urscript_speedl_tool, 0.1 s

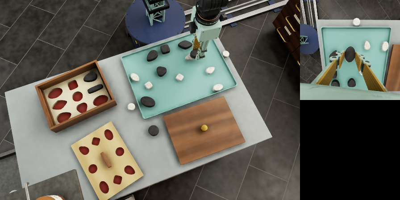R 207 1006 592, 2 100 -2, 21 -3 -98, 45. Camera 1083, -2 94 33, 100 2 0

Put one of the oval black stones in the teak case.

speedl(in_tool([-0.227, 0.048, -0.021, -0.10, 0.02, -0.13]), a=5)
rq_move(198)
